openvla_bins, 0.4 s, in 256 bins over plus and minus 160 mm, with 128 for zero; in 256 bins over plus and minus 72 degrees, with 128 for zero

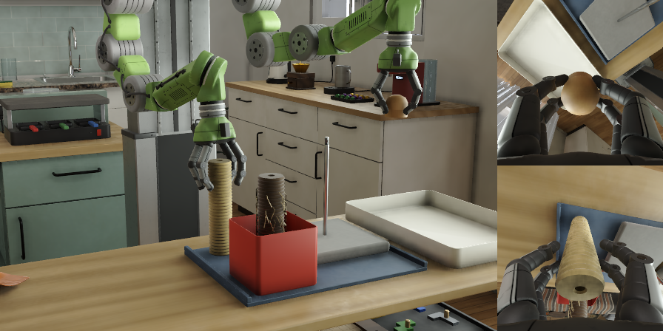R -67 37 1586, 9 99 10, 80 -14 59, 59, tips 18 -37 146, 18 38 146, -18 37 146, -18 -38 146. L 360 -140 1691, 1 98 22, -96 -5 26, 33, tips 19 24 145, 18 -24 145, -18 -25 146, -18 25 146. Base. Camera 556, -1 -98 -22

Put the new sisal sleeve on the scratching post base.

129 130 128 128 128 128 107 128 132 128 128 124 128 128 124 128 128 133 128 128 128 128 128 128 128 36 128 128 128 128 128 128 128 128 128 128 128 128 128 128 128
